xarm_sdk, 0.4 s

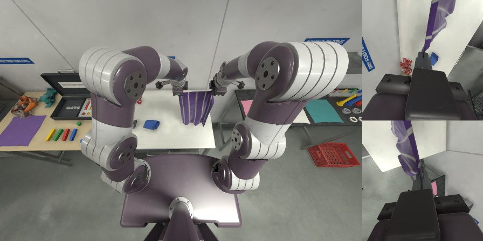R 483 -185 1259, 38 0 -92, 92 -1 38, 7. L 481 14 1256, 37 0 -93, -93 1 -37, 2. Base. Head 0 60. Camera 9 -1 1765, 50 0 -87, 0 -100 0
right.set_servo_cartesian([482.8, -185.0, 1258.9, 157.6, -0.1, 89.6])
right.set_gripper_position(59)
left.set_servo_cartesian([481.4, 13.7, 1256.3, -158.4, 0.1, -90.5])
left.set_gripper_position(21)
base.move(0.0, 0.0, 0.0)
head.move(0.0, 60.0)

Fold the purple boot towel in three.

right.set_servo_cartesian([482.1, -185.4, 1258.9, 157.5, -0.1, 89.6])
right.set_gripper_position(63)
left.set_servo_cartesian([480.8, 13.9, 1256.9, -158.4, 0.1, -90.5])
left.set_gripper_position(26)
base.move(-0.2, 0.0, 0.0)
